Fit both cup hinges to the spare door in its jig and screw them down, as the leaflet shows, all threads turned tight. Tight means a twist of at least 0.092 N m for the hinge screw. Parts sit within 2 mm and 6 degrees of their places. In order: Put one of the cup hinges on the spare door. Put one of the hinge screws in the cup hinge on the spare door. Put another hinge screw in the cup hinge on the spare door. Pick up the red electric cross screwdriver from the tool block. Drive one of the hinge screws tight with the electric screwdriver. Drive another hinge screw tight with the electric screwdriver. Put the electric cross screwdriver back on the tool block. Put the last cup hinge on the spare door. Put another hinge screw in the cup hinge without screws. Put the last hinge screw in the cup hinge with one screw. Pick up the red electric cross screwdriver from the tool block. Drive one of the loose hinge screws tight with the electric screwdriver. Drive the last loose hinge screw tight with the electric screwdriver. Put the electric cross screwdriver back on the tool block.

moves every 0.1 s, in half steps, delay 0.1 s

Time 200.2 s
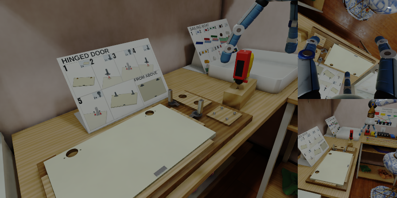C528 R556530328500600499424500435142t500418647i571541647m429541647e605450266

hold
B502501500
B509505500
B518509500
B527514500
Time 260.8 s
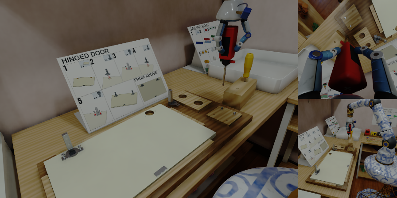C528 R561545406501600500412500548041t500473645i524514646m473516646e560464326

R397502455
R397502455
R395502455
R396502457
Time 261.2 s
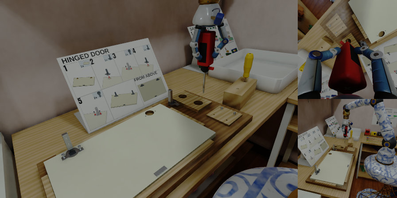C528 R543546397501600500412501548041t500473645i523514646m473515646e555461320

R396504457
R397504455
R397502455499500502500
R397502455
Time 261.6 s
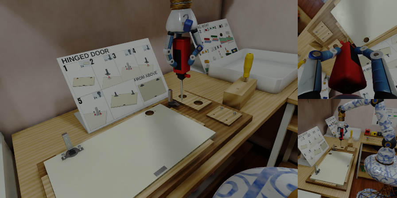C528 R518547386501600500412501548041t500473645i523514646m473515646e547459315

R397502455
R397502455i465482477m536480477
R395502456
R396504457
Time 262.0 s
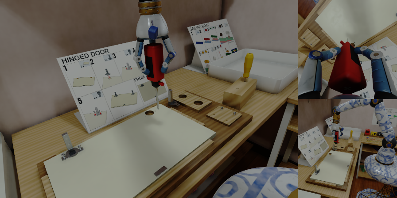C528 R497548377501600500412501548041t500473645i523514646m473515646e540460313

R397502455
R397502455
R397502455499500502500
R397504455
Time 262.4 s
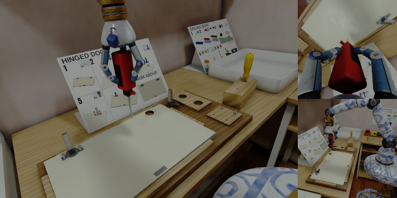C528 R478549368501600500412501548041t500473645i523514646m473515646e534463313

R397502455
R397502455
R403506458
R412512462
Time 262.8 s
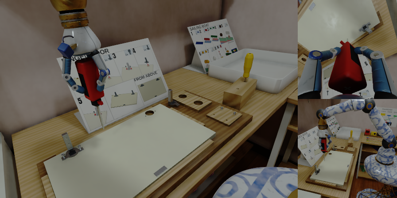C528 R455550357501600499412501548041t500473645i523514646m473515646e520470313

R431514469
R449514478
R469508485
R482504491
